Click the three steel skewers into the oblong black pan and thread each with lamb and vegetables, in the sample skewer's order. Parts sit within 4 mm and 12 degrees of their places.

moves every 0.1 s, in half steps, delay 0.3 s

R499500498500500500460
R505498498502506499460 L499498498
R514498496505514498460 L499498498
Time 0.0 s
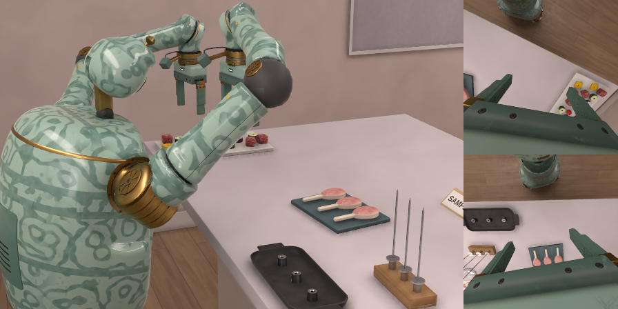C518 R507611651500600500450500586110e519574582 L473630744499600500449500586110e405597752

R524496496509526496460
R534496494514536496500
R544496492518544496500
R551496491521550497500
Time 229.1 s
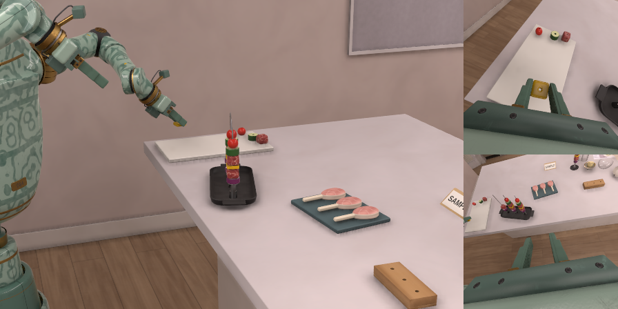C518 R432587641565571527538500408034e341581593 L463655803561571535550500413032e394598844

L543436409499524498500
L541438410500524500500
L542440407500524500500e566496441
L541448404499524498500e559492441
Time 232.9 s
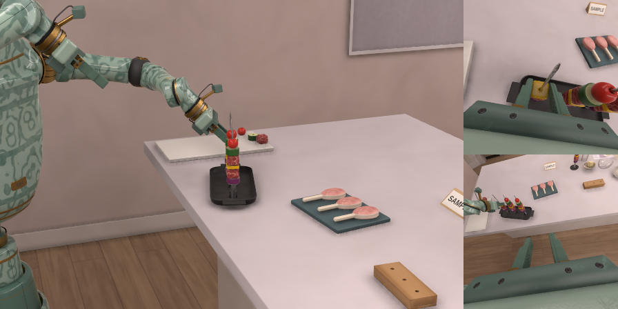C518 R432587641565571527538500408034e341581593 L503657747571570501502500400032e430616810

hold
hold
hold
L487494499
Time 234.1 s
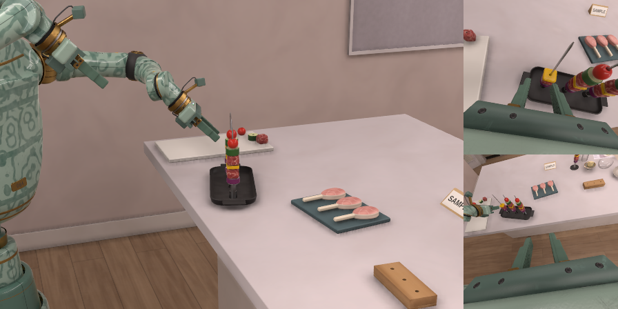C518 R432587641565571527538500408034e341581593 L490653754571570504506500400040e425612819

L558518599500484500500
L562518597500484500500
L564518596500484500500
L562518597499484498500
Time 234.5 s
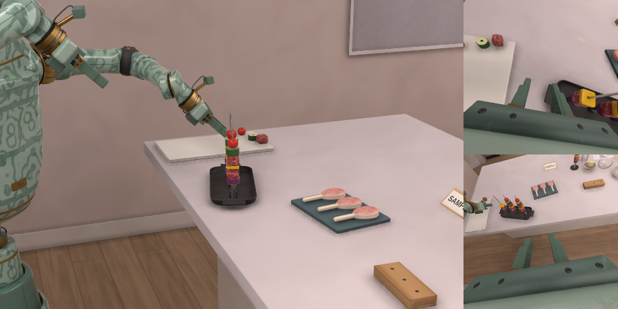C518 R432587641565571527538500408034e341581593 L498657776569571514519500402040e419610827

L561518595499484498500
L561520595500484500500
L562526593500488500500
L555528581500492500500e521508473
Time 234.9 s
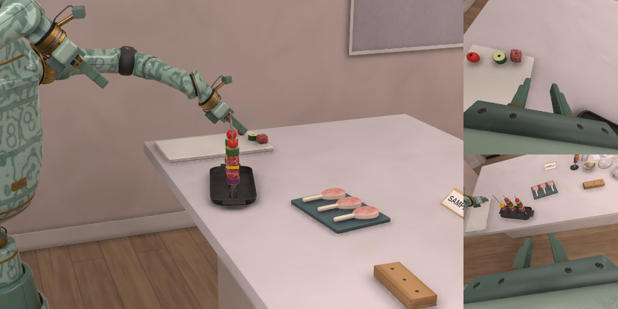C518 R432587641565571527538500408034e341581593 L511661797567571522531500405040e418610828

L541526563
L526516539501498497500
L512508517
hold
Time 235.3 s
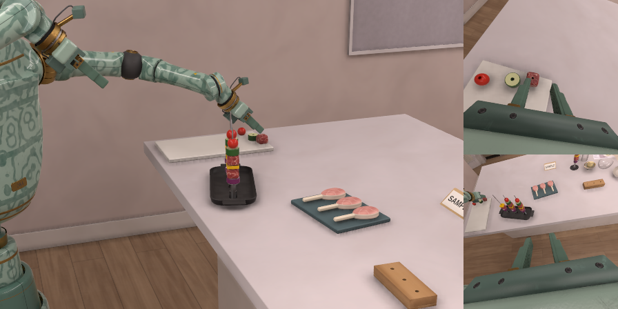C518 R432587641565571527538500408034e341581593 L524666816564571528539500408040e421613823

hold
hold
hold
hold
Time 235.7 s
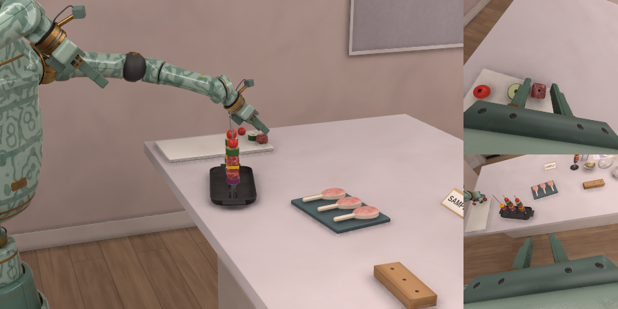C518 R432587641565571527538500408034e341581593 L528669821565571528540500408040e423614821

L499500498
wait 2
L499498498
hold
L500498500500500500467
hold
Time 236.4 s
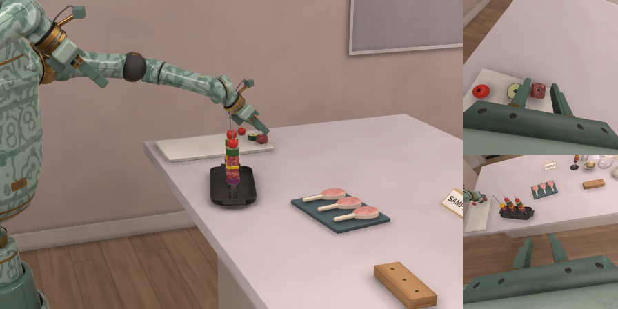C518 R432587641565571527538500408034e341581593 L528669821565570528540500408040e423614821

hold
hold
hold
L499500503
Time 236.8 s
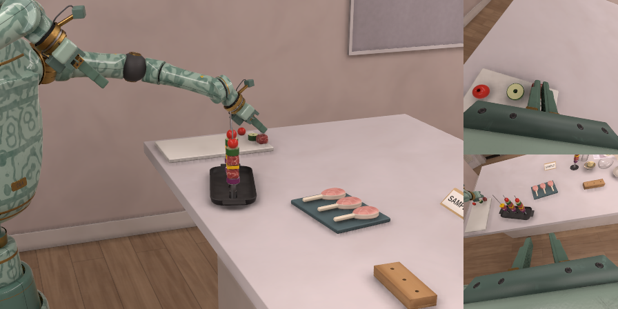C518 R432587641565571527538500408034e341581593 L528669821565570528540500408004e423614821

hold
L499500503
hold
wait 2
L500502500
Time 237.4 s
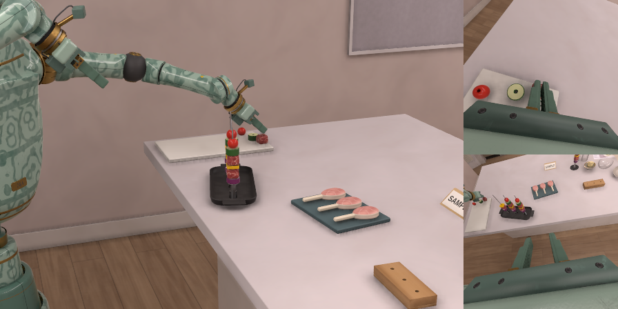C518 R432587641565571527538500408034e341581593 L528669821565570528540500408004e423614821

L500506500
L498508501
L498508501
L500508500
L500508500
L500498500
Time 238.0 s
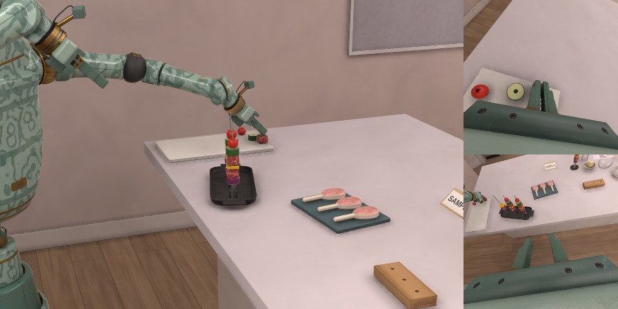C518 R432587641565571527538500408034e341581593 L528670822565570529540500408004e424614820

hold
L500498500
hold
hold
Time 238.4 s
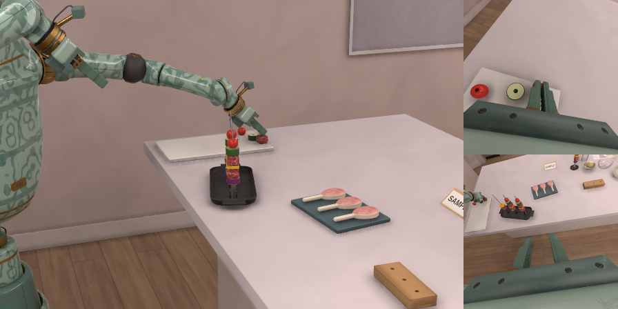C518 R432587641565571527538500408034e341581593 L528670822565570529540500408004e424615820

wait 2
L500502500
L498504501
hold
L498504496
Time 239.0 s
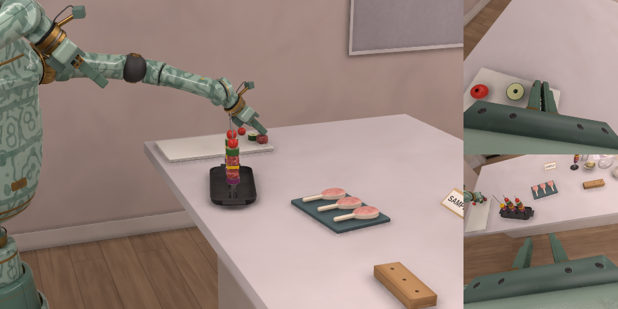C518 R432587641565571527538500408034e341581593 L528670822565570528540500408004e424614820

L500504491
L500504489
hold
L499502498498500501500
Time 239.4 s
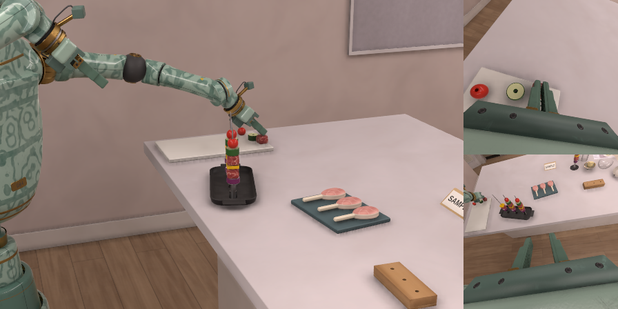C518 R432587641565571527538500408034e341581593 L528671821565570529540500408004e424615820

hold
hold
L500500500500500500534
L500498500
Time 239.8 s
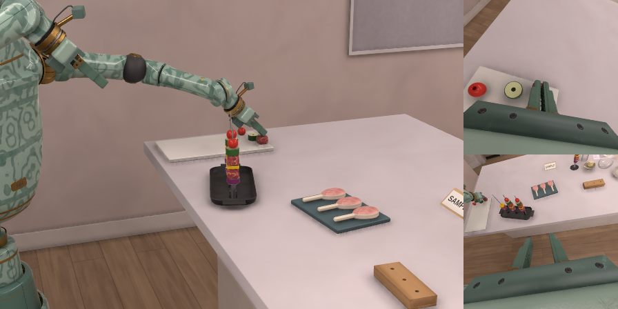C518 R432587641565571527538500408034e341581593 L528671820565570528540500408004e424615820

L500496500
L500492500501500502500
L499488498
L499488498
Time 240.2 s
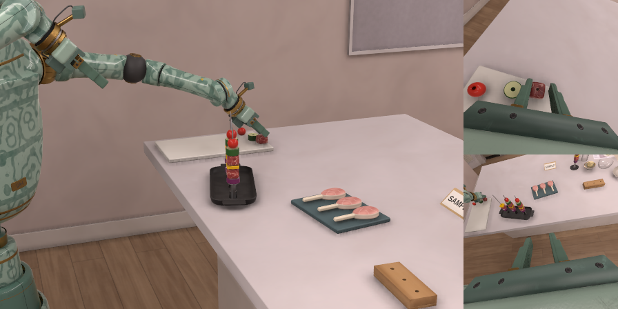C518 R432587641565571527538500408034e341581593 L528671820565570528540500408038e424615820

L500490500
hold
L498496501
hold
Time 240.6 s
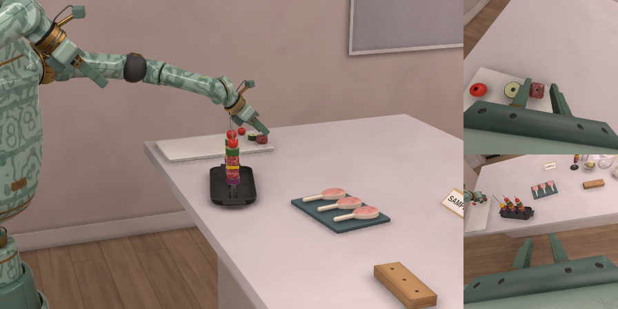C518 R432587641565571527538500408034e341581593 L528669820564571529540501408038e424614820

hold
hold
L500502500
L498506501498498501500
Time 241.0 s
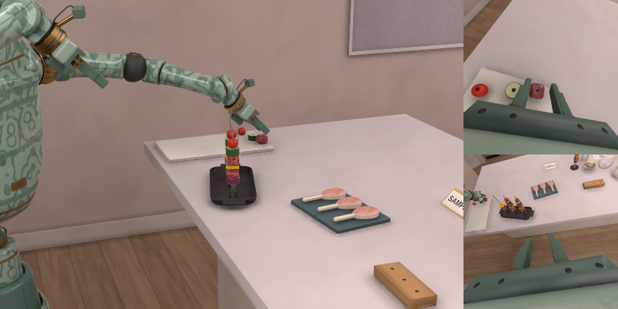C518 R432587641565571527538500408034e341581593 L528668820564571529540501408038e424614820

L499508503
L499508503499498498500
L499508503
L498510501500498500500
L498510501
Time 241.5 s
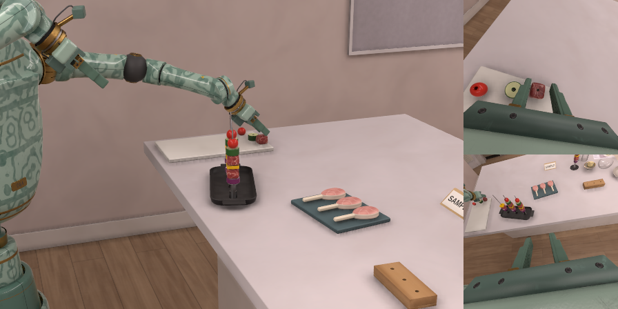C518 R432587641565571527538500408034e341581593 L528669820564571529541500409038e424614820

L498510501
L498508501
L498508501
L500508500
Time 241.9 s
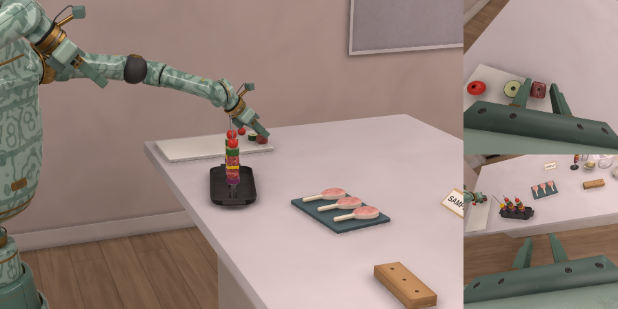C518 R432587641565571527538500408034e341581593 L528672820564571529542500409038e424615819

L500510500
L500510500
L498508501
L497506499
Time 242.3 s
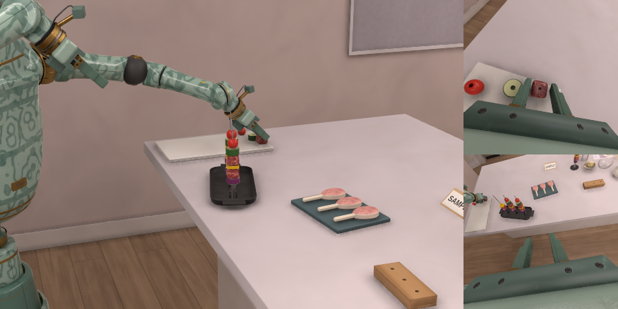C518 R432587641565571527538500408034e341581593 L528674820564571529542500409038e424616819

hold
hold
hold
L500498500500500500497
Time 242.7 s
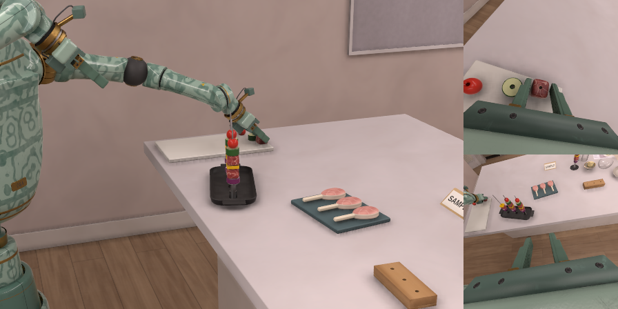C518 R432587641565571527538500408034e341581593 L528676820564571529542500409038e425617818

L500498500500500500496
hold
L498500501500500500497
hold
L498500501500500500497
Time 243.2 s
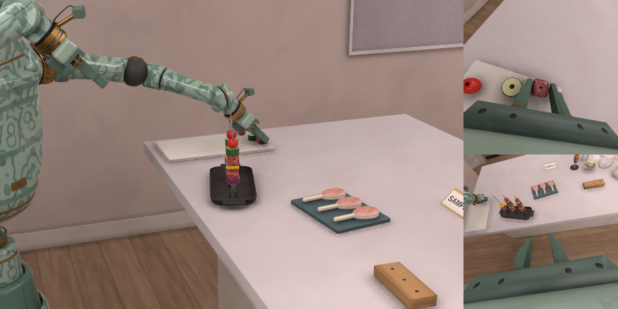C518 R432587641565571527538500408034e341581593 L528676820564571529542500409034e425617818

hold
hold
L500486500
L499466498
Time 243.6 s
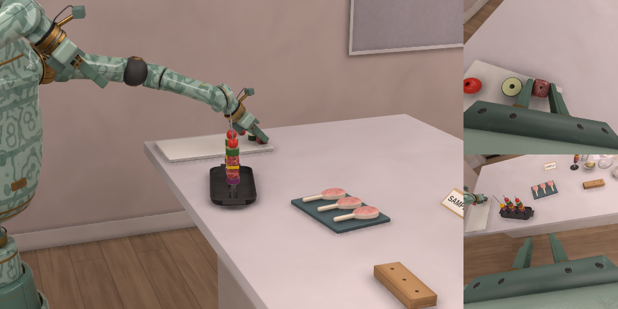C518 R432587641565571527538500408034e341581593 L528676820564571529542500409031e425617818

L494438492
L489414481500502500500
L479410461500506500500
L467422440500510500500
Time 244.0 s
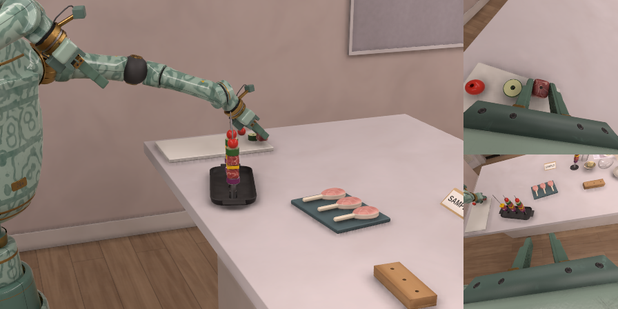C518 R432587641565571527538500408034e341581593 L528671820564571529542500409030e424616819

L460434424500512500500
L457442416500514500500
L458444414500514500500
L456444414500514500500
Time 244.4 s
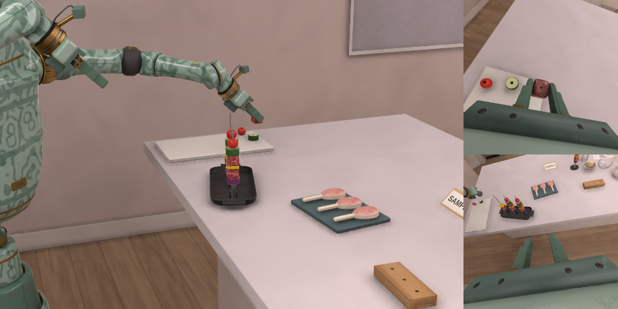C518 R432587641565571527538500408034e341581593 L522654810565571526537500407030e421610824

L456444414500514500500
L456444414500514500500
L455444413498514501500e512486488
L455444413498514501500e518482481
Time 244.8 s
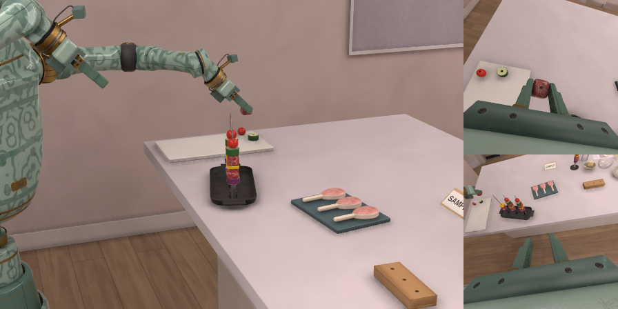C518 R432587641565571527538500408034e341581593 L513642792568571519527500404030e420607827

L454448411500516500500
L453456407500516500500
L452464405500516500500
L451474403501514502500
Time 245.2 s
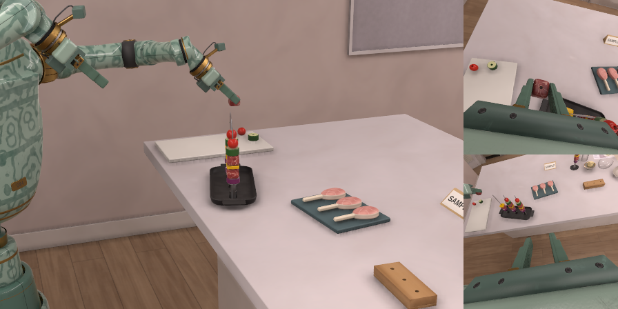C518 R432587641565571527538500408034e341581593 L504631774570571512518500402030e422604824

L455486413501514502500
L465496430500512500500
L476500456
hold
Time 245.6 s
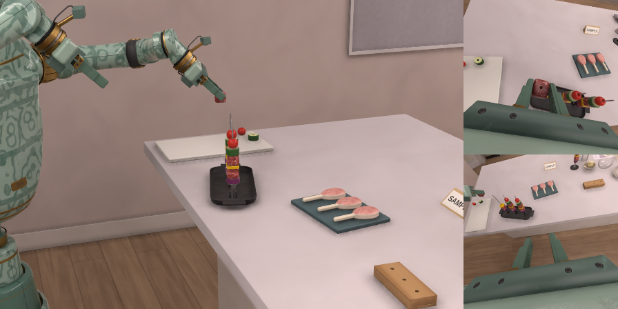C518 R432587641565571527538500408034e341581593 L494624755570571505507500400030e427602818

L497500497498502501500
hold
hold
hold
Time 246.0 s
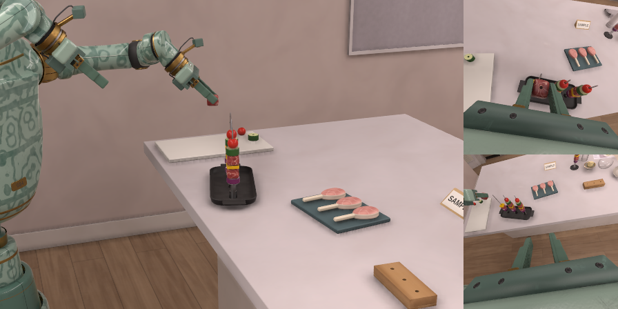C518 R432587641565571527538500408034e341581593 L490624747571571502502500400030e430602813

L523500499
L546504500
L553506501
L548506501
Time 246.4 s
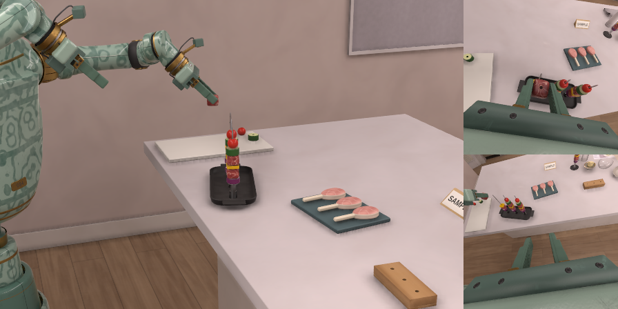C518 R432587641565571527538500408034e341581593 L490624747571571501502500400030e430602813

L532508499
L518512501
L507518501
L503524501
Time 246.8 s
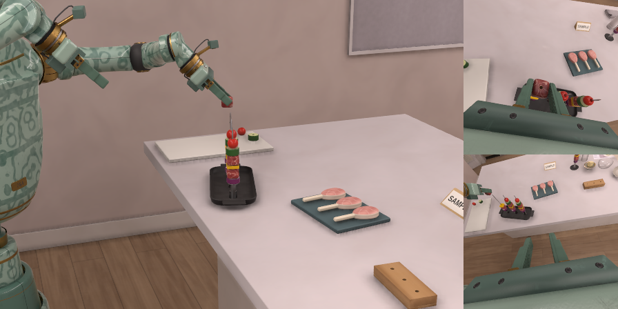C518 R432587641565571527538500408034e341581593 L501626747570571501502500400030e432604810

L500540500
L498556501
L498576501
L500590500e495526502
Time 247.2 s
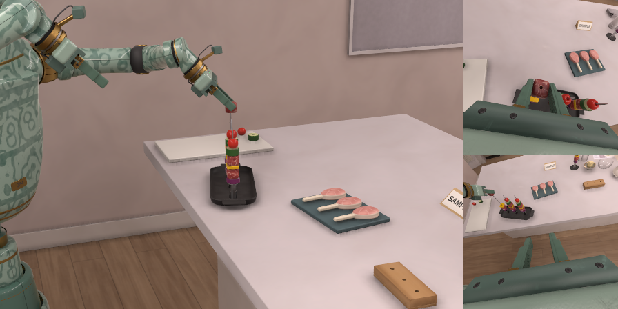C518 R432587641565571527538500408034e341581593 L503630747571571501502500400030e432606809

L500584500
L500564500
L500536500
L500512500
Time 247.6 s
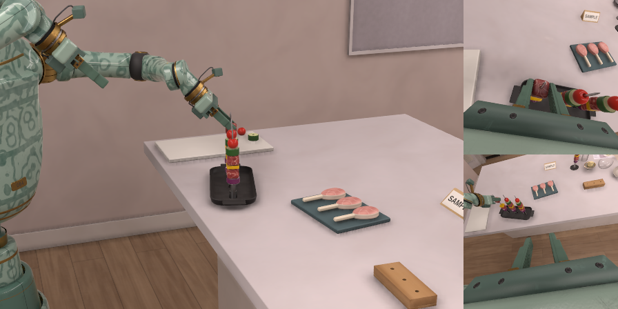C518 R432587641565571527538500408034e341581593 L503647747570571501502500400030e431611810

hold
hold
L500500500500500500513
hold
hold
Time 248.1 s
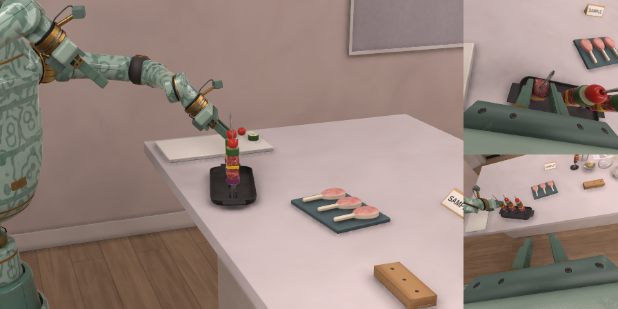C518 R432587641565571527538500408034e341581593 L503654747571571501502499400030e430614810

L498498501
L485494500
L463486501
L436478504
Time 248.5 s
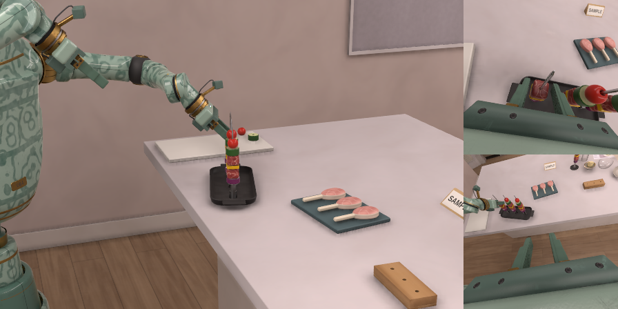C518 R432587641565571527538500408034e341581593 L503654747571571501502500400043e430614810

L412472508502498499500
L429480533
L478498571500494500500
L522516600501492502500
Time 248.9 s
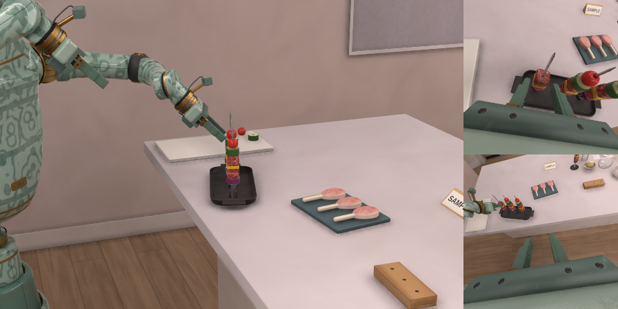C518 R432587641565571527538500408034e341581593 L493651747571571501502499400043e429613813

L540522607501492502500
L546522606500494500500
L546520604500494500500
L546520604500492500500
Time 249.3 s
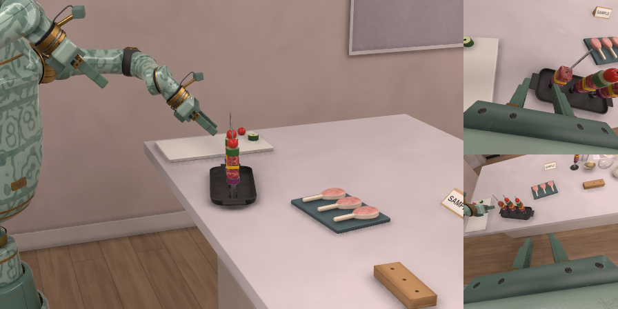C518 R432587641565571527538500408034e341581593 L490651762570571504506500400043e422610824

L546522604500492500500
L546522604500494500500
L546522604500494500500
L546522604500492500500
